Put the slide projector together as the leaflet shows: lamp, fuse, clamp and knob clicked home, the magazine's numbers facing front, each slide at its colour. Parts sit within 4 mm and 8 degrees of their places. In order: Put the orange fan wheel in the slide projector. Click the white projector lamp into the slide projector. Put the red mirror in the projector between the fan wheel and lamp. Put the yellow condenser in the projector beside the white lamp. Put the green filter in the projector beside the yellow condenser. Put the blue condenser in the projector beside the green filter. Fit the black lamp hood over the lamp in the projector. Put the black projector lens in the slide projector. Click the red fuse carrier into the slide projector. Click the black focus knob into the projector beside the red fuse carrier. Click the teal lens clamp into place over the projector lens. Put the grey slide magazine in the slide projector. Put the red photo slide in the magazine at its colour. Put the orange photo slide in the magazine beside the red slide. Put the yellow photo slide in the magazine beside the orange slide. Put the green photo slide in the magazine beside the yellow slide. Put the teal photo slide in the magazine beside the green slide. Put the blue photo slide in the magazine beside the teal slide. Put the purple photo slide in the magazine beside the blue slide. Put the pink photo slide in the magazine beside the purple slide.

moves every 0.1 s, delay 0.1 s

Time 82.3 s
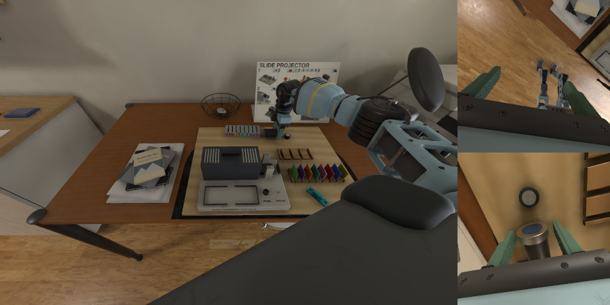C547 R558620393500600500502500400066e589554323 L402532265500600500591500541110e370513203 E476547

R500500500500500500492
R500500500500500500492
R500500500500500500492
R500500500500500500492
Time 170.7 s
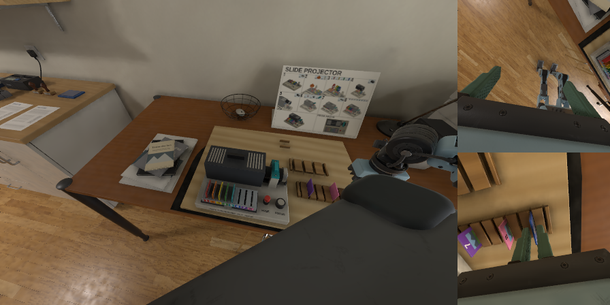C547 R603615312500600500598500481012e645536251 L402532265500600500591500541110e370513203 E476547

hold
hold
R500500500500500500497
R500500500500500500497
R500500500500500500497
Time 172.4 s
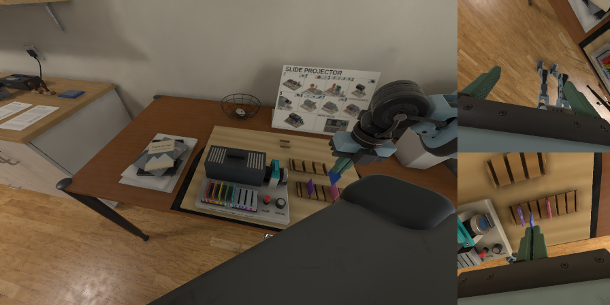C547 R576591316501600502598499481002e641540274 L402532264500600500591500541110e370513203 E476547

R436487500503500501500e458508564
R436487493e451504561
R437487488502500500500e445500556
R437488485503500500500
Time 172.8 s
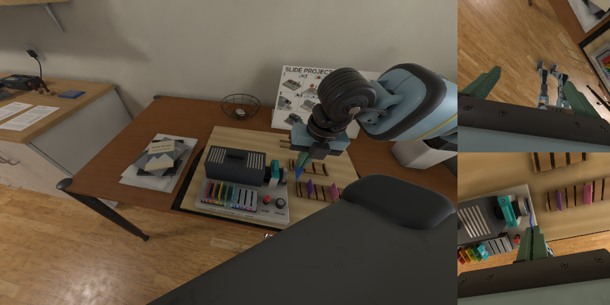C547 R548585316501600506598500482002e622544302 L402532265500600500591500541110e370514203 E476547

R437490483503500501500
R439496483502500501500e432492535
R447505485e440488523
R457515488e454498515
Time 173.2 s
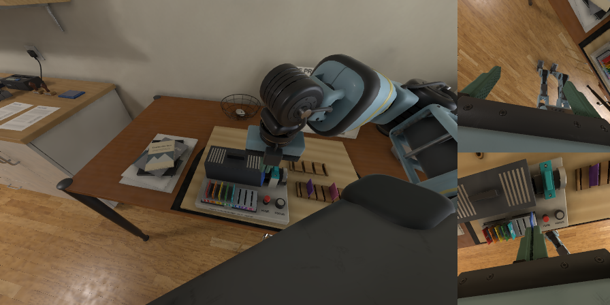C547 R521581309502599510598500482002e593542322 L402532265500600500591500541110e370514203 E476547

R475527493500499501500e475511507
R492536497
R499534499
R501526500
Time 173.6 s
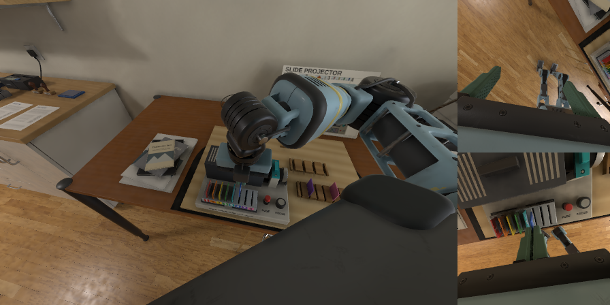C547 R509592306502599511598500482002e580545326 L402532265500600500591500541110e370513203 E476547

R500514500
R500505499
hold
hold
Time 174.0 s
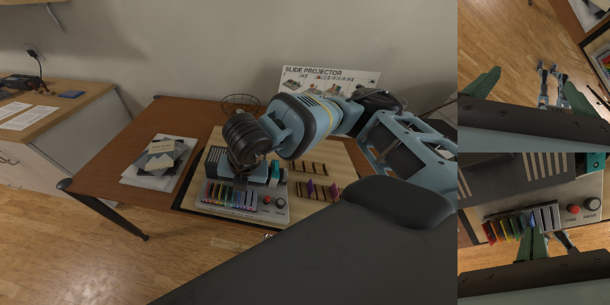C547 R509599306502599511598500482002e580549326 L402532265500600500591500541110e370514203 E476547

R500498500504500499500
R499498499507501499500
R499500499505500499500
R500503499502500499500
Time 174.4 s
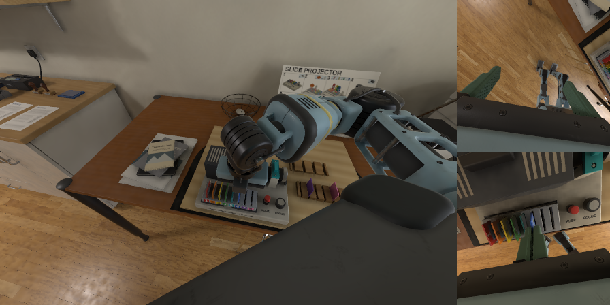C547 R509599306503599516598500482002e578549326 L402532265500600500591500541110e370514203 E476547

R501505500
R500505500
R500503498
R499501496
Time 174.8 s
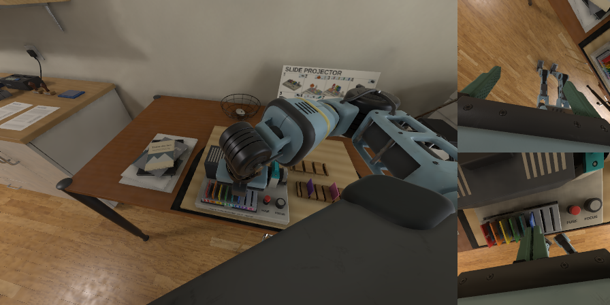C547 R509600305504598518598500482002e577550326 L402532265500600500591500541110e370514203 E476547

R499503498
R500506500497500501500
R501508502491500502500
R501509504487500502500
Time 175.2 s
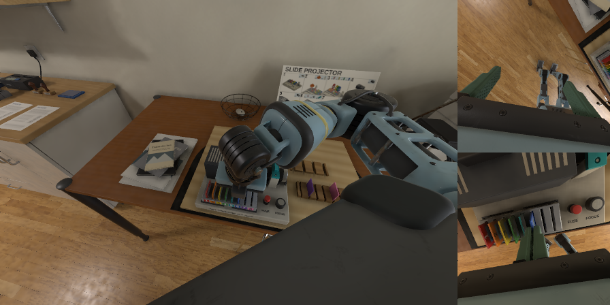C547 R509602305503598517598500482002e578551326 L402532265500600500591500541110e370514203 E476547

R501511505489500502500
R501511503493500502500
R501507501
hold
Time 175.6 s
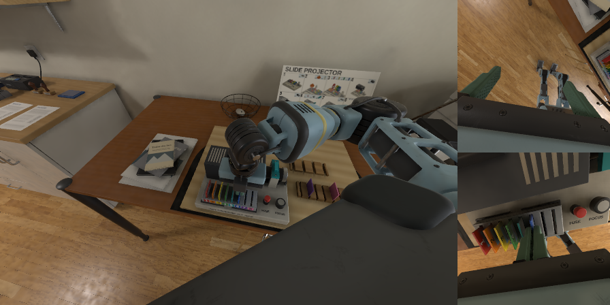C547 R509606307500600501598500482002e584554324 L402532265500600500591500541110e370514203 E476547

hold
hold
R500504500500500499510
hold
hold
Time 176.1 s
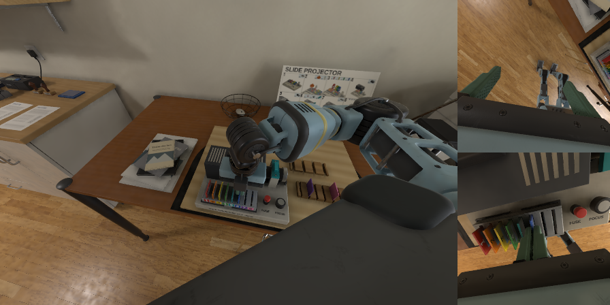C547 R509606307500600501598500482008e584554324 L402532265500600500591500541110e370514203 E476547

hold
R501494500
R501485500
R511477503
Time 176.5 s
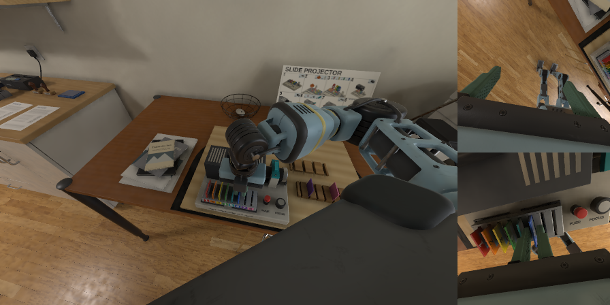C547 R509606307501600501598500482012e584554324 L402532265500600500591500541110e370514203 E476547

R529472506e533481492
R545474508e549481483
R554481510e556487474
R558491511e560492465
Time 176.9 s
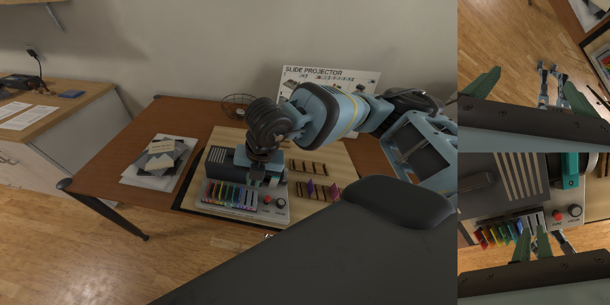C547 R521595309500600501598500482012e597547320 L402532265500600500591500541110e370513203 E476547

R559501511500501499500
R558510510
R557518510
R555523509
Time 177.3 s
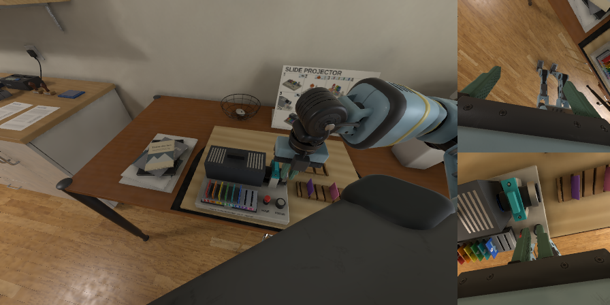C547 R546595314500600501598500481012e622545302 L402532265500600500591500541110e370514203 E476547

R553526509499500499500
R543527507
R527528505
R512526502
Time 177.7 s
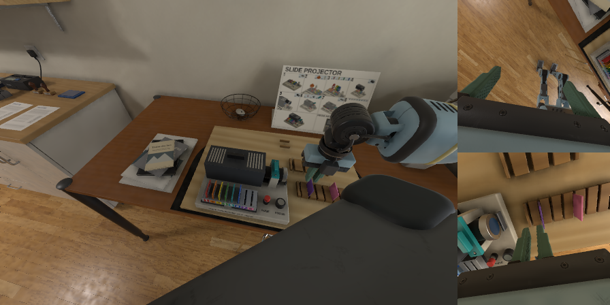C547 R568606317500600500598500481012e637543283 L402532265500600500591500541110e370514203 E476547

R504522501
R500514500
hold
R500501500
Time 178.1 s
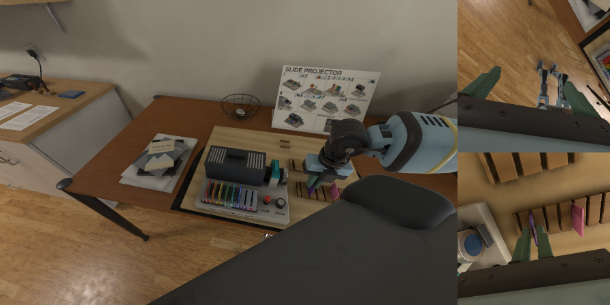C547 R571615318500600500598500481012e637544282 L402532265500600500591500541110e370514203 E476547

hold
hold
R500500500500500500497
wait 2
R500500500500500500497
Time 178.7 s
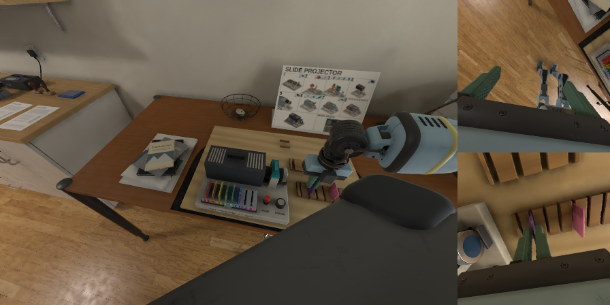C547 R571616318500600500598500481008e637544282 L402532265500600500591500541110e370513203 E476547

hold
R500500500500500500497
hold
hold
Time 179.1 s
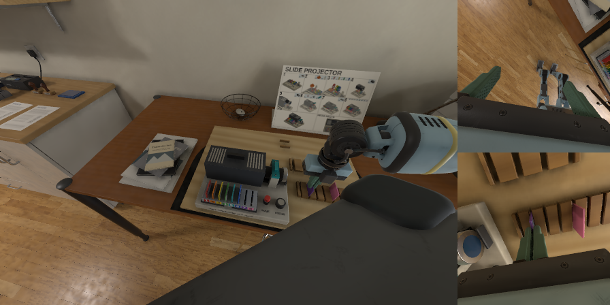C547 R571616318500600500598500481002e637544282 L402532265500600500591500541110e370514203 E476547

R500495500500500500505
R500485500
R493473499
R480463496501500500500
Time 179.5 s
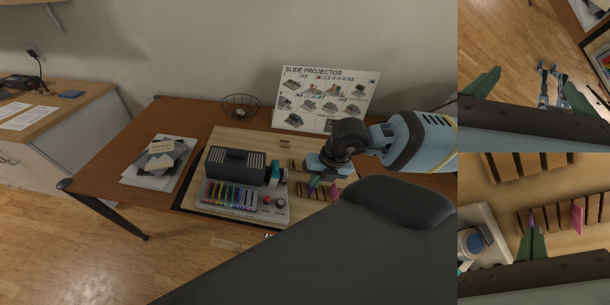C547 R571613318500600500598500481002e638543281 L402532265500600500591500541110e370514203 E476547

R467458493502500500500
R458458491503500499500
R450463489503500499500e466499549
R445472488503499500500e456495553
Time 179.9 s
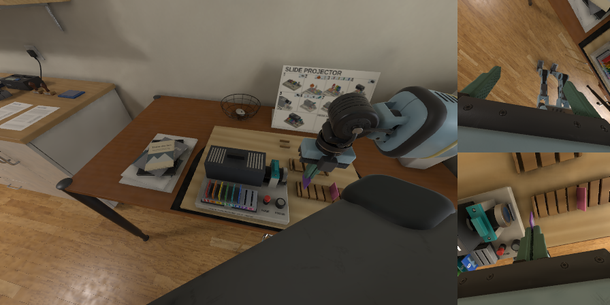C547 R558595315501600503598500481002e632544291 L402532265500600500591500541110e370514203 E476547

R442484487504499500500
R440501486504500500500
R440513487503500500500
R443520486501499501500
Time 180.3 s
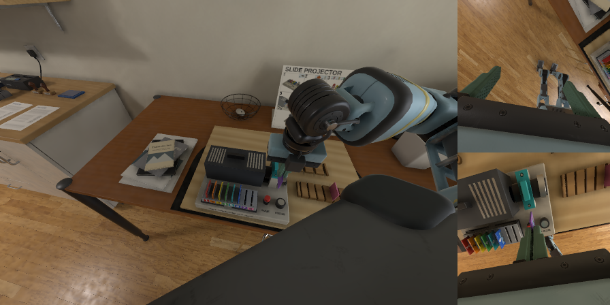C547 R534588309502600509598500481002e608543314 L402532265500600500591500541110e370513203 E476547

R455522488e449511520
R473522492
R488517497
hold
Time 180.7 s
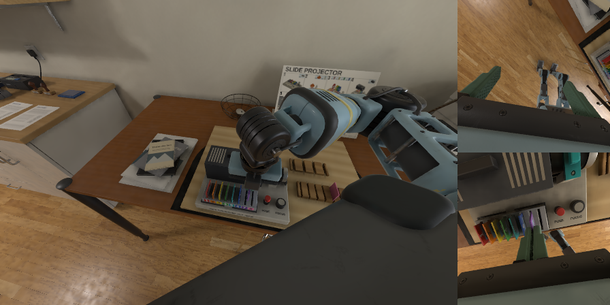C547 R515597305502599511598500482002e586548324 L402532265500600500591500541110e371513203 E476547

hold
R500500500
hold
R500502500
R501504501501500500500
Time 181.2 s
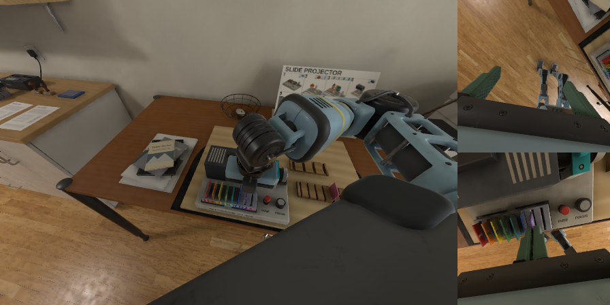C547 R514599304502599510598500482002e585550324 L402532265500600500591500541110e370513203 E476547

R501506501
R500506500
R500505499
R499503497
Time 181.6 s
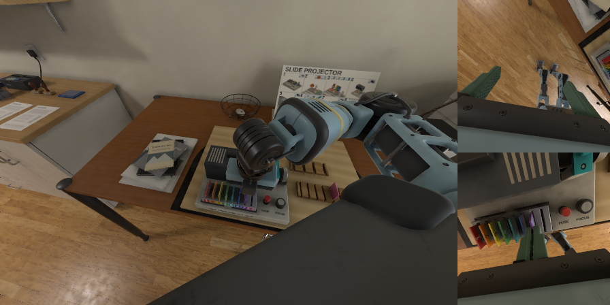C547 R514601305502599511598500482002e585551324 L402532265500600500591500541110e370514203 E476547

R499502497
R500502498
R500505500497500500500
R501508502493500501500
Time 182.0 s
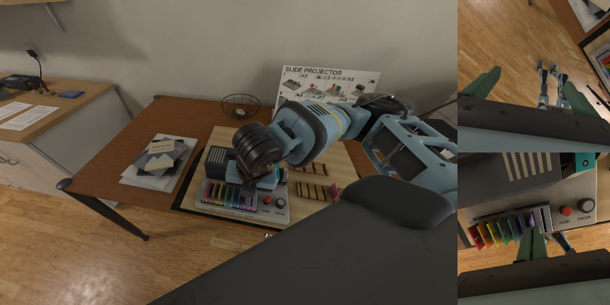C547 R514602304502599512598500482002e585551324 L402532265500600500591500541110e370514203 E476547

R501510503492500502500
R501510502494500501500
R500508501
R500504501499500500500
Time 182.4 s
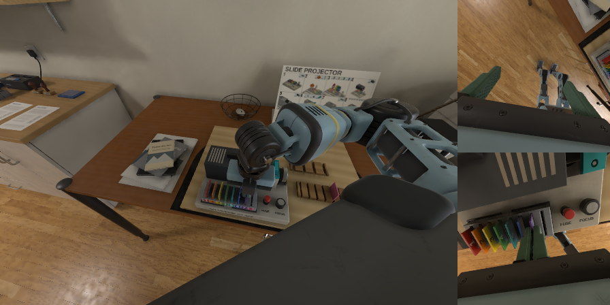C547 R514606305500600502598500482002e588554323 L402532265500600500591500541110e370514203 E476547

hold
hold
R500501500500500500510
hold
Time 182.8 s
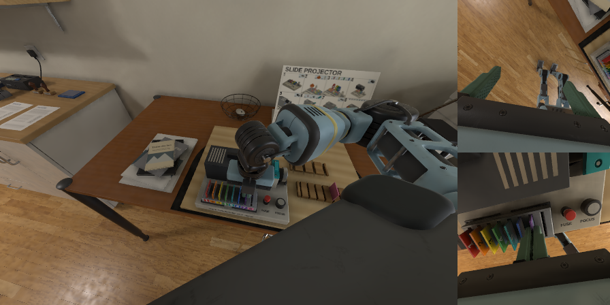C547 R514607305500600501598500482002e589554323 L402532265500600500591500541110e370514203 E476547

hold
hold
R500498500
R500490500
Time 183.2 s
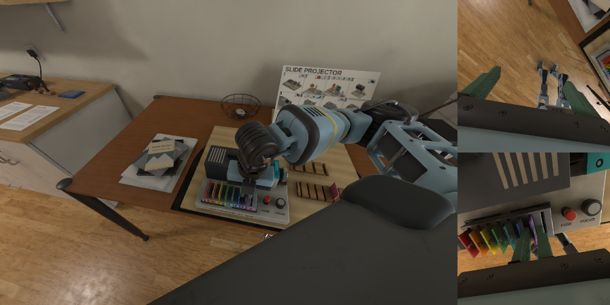C547 R514607305500600501598500482012e589555323 L402532265500600500591500541110e370514203 E476547

R504481502
R521478507501500500500
R539480512
R551486516
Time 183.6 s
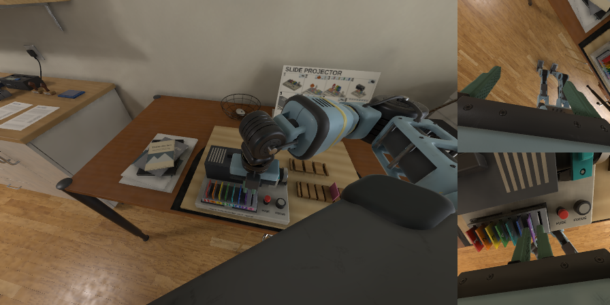C547 R518600307500600502598500482012e593551322 L402532265500600500591500541110e371513203 E476547

R555492518500501499500e556488466
R557497518e556489459
R557501516
R558507511499500499500
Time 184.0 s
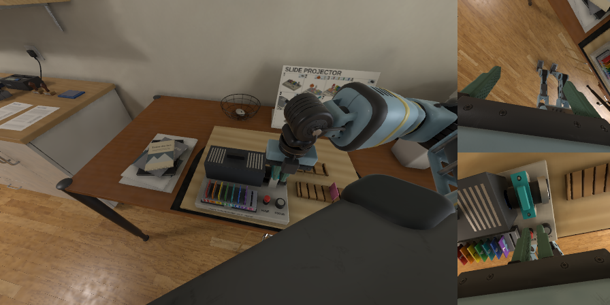C547 R541596314500600502598501481012e618546307 L402532265500600500591500541110e370514203 E476547

R558511505
R558513499
R558514496500500499500
R557515495e523490445
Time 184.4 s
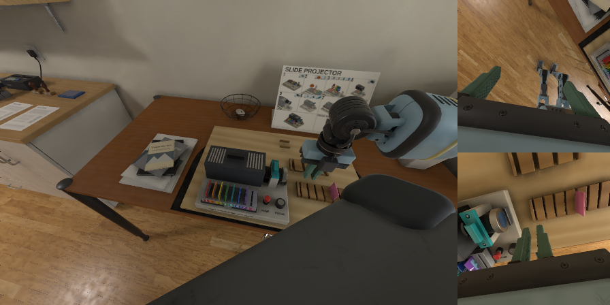C547 R566601317499600501598501481012e636543283 L402532265500600500591500541110e370514203 E476547

R553516495
R538519496
R521523497
R508522499
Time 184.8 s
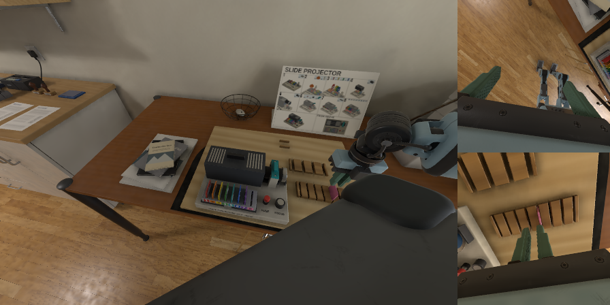C547 R588609315499600501598501481012e644539263 L402533265500600500591500541110e370514203 E476547

R502518500
R500509501
R500503500
hold
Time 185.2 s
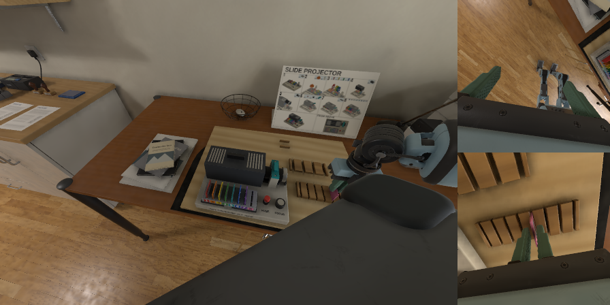C547 R590616315500600501598500481012e644538263 L402533265500600500591500541110e370514203 E476547

hold
R500500500500500500497
hold
R500500500499500500497
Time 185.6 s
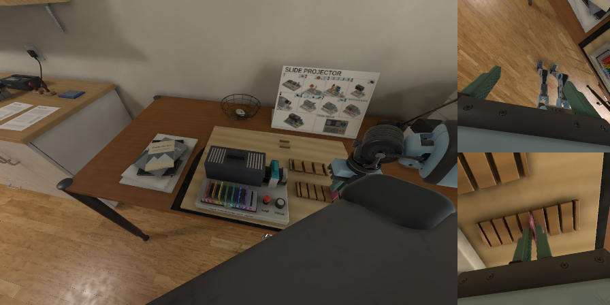C547 R590616315500600501598500481008e644538263 L402533265500600500591500541110e370514203 E476547

hold
R500498500500500500497
R500490500
R497481500
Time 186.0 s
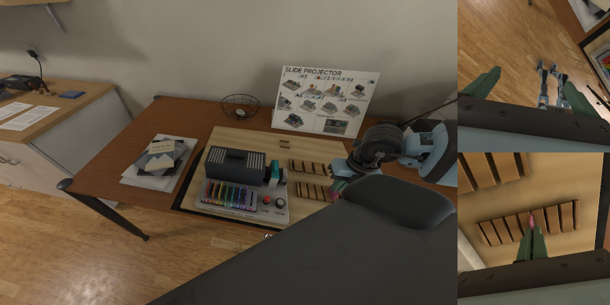C547 R590616314500600500598500481002e644538263 L402533265500600500591500541110e370514203 E476547

R485473502500500500505
R470467503
R456469505501500500500
R447473506502500500500
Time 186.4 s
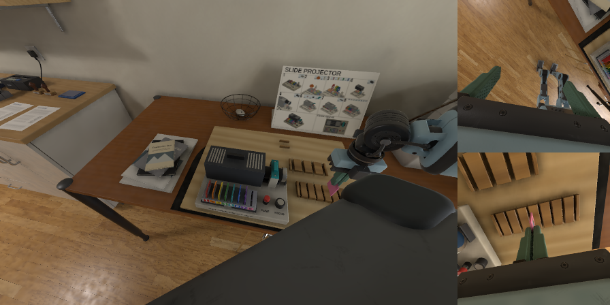C547 R584605315500600501598500481002e643539267 L402533265500600500591500541110e370514203 E476547

R444475506503500500500
R443475504503500500500
R443474499503500500500
R444476494503500500500e454501555
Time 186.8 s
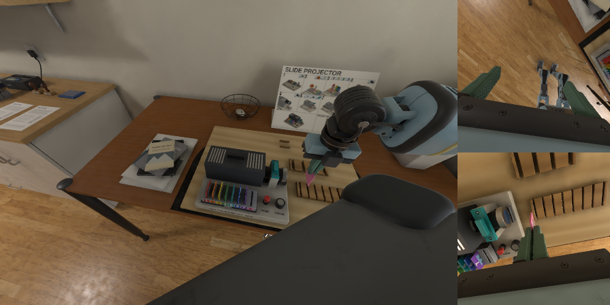C547 R560593317501600504598500481002e632543290 L402533265500600500591500541110e370514203 E476547

R444486486503499500500e451496550
R444497479503499500500
R445503477503500500500
R449507477502500501500
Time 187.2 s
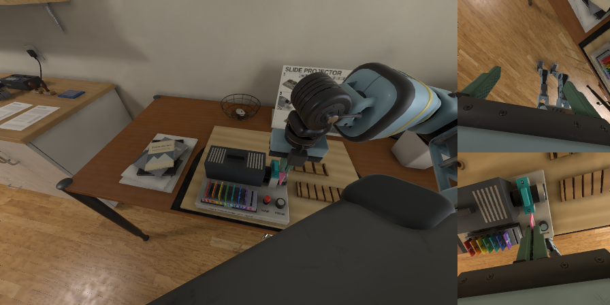C547 R535586311502600509598499482002e610543313 L402532265500600500591500541110e370514203 E476547

R463517483
R479527490
R492528496e492513502
R499523499
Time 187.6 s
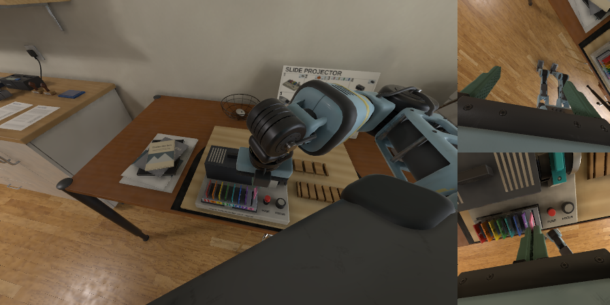C547 R519593304502599512598500482002e590548323 L402532265500600500591500541110e370514203 E476547

R501513500
R500505500
hold
R500500500
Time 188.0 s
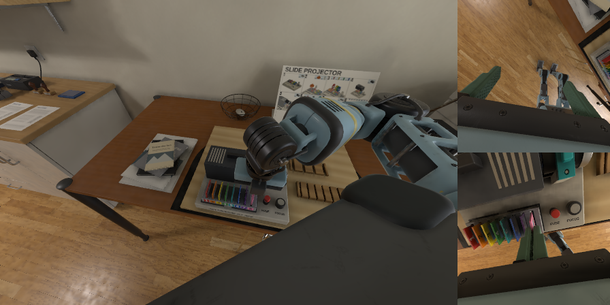C547 R518600304502599511598500482002e590551323 L402532265500600500591500541110e370514203 E476547

hold
R501502500
R501505500
R500506501
R500505500
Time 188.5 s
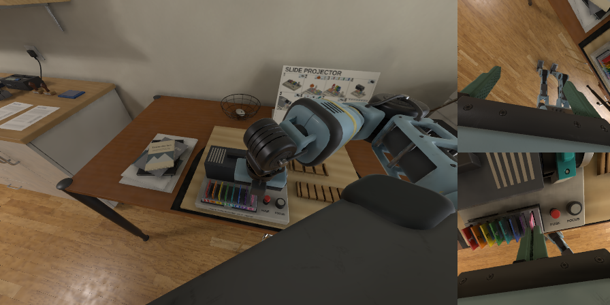C547 R519601304502599511598500482002e590551323 L402532265500600500591500541110e370514203 E476547

R500504498
R500503497
R499503498
R500504499499500500500
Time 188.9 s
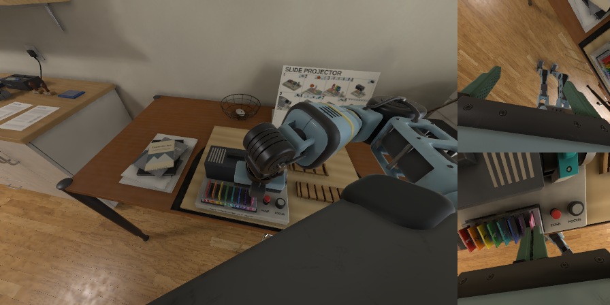C547 R519602304502599512598500482002e590552322 L402532265500600500591500541110e370514203 E476547

R500506501495500500500
R501509502492500501500
R501511502493499501500
R501510502495499501500
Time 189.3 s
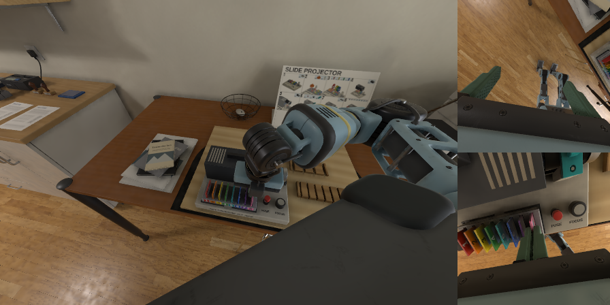C547 R519605304501600506598500482002e592554322 L402532265500600500591500541110e370514203 E476547

R500506501
hold
hold
hold
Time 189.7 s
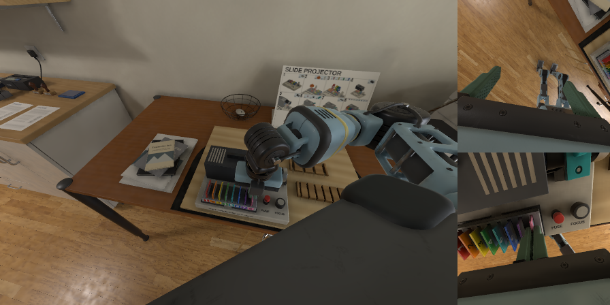C547 R519607305500600501598500483002e594555321 L402532265500600500591500541110e370514203 E476547

R500502500500501500510
hold
hold
hold
R500494500
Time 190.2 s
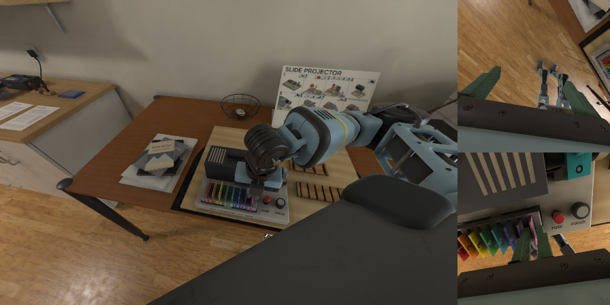C547 R519608305501600501598500482012e594555321 L402532265500600500591500541110e370514203 E476547

R500485500499500500500
R500479500
R500477500
R500483500
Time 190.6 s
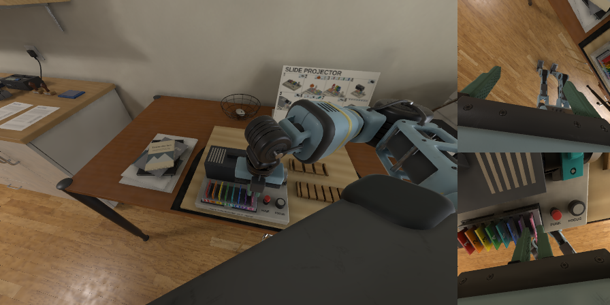C547 R519602305500600500598500482012e594553321 L402532265500600500591500541110e370514203 E476547

R500492500
hold
hold
hold
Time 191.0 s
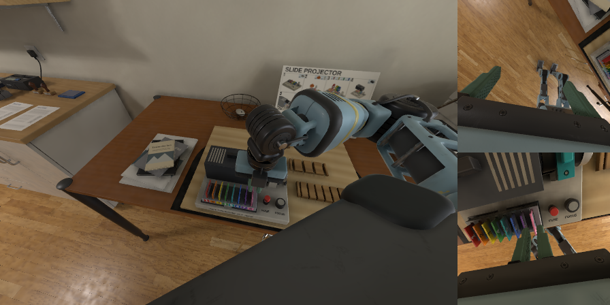C547 R519598305500600500598500482012e593551321 L402532265500600500591500541110e370514203 E476547

hold
hold
hold
R500491501500500500540
